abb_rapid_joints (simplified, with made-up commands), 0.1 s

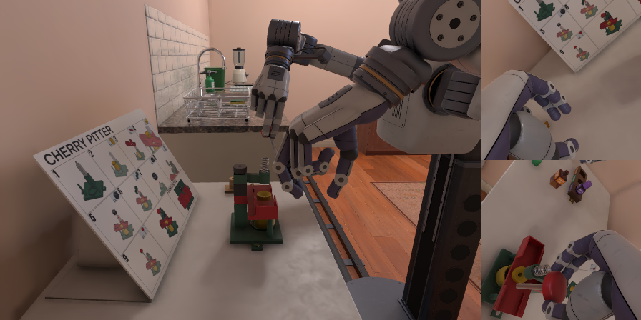R joints 108 -7 -91 70 101 -59 -7, 513 230 239, 18 -9 -98, 14 99 -7, 32, tips 15 23 124, 24 70 126, 6 69 125, -10 42 56, -22 42 51. L joints 99 92 -79 95 96 -73 -7, 478 538 234, 0 0 -100, -99 17 0, 30, tips 15 -24 124, 24 -69 126, 6 -70 125, -10 -40 66, -21 -39 60. Torso joints 633. Camera 571 909 402, 2 -94 -33, -100 -1 -1
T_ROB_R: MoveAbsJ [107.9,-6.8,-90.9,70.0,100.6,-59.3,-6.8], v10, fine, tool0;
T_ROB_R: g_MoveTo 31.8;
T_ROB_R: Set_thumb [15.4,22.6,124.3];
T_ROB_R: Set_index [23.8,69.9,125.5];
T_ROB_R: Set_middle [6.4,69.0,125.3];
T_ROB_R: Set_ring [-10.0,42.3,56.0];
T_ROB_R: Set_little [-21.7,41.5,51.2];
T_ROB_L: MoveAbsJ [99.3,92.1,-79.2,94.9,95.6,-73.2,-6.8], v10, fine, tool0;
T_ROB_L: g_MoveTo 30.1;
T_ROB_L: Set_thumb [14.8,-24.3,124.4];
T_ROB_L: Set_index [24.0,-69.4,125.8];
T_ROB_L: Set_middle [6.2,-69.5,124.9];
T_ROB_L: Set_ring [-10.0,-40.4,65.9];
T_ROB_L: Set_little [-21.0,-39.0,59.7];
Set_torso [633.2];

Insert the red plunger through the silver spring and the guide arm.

T_ROB_R: MoveAbsJ [113.4,-9.7,-92.7,70.6,93.5,-56.9,0.5], v300, fine, tool0;
T_ROB_R: g_MoveTo 17.3;
T_ROB_R: Set_thumb [17.0,42.4,119.3];
T_ROB_R: Set_index [22.6,60.7,123.4];
T_ROB_R: Set_middle [6.2,59.7,122.2];
T_ROB_R: Set_ring [-10.4,41.9,56.4];
T_ROB_R: Set_little [-21.2,41.1,51.7];
T_ROB_L: g_MoveTo 30.0;
T_ROB_L: Set_thumb [14.6,-23.8,124.4];
T_ROB_L: Set_index [24.0,-69.3,125.8];
T_ROB_L: Set_middle [6.1,-69.6,124.8];
T_ROB_L: Set_ring [-10.1,-40.5,65.9];
T_ROB_L: Set_little [-20.7,-38.9,59.7];
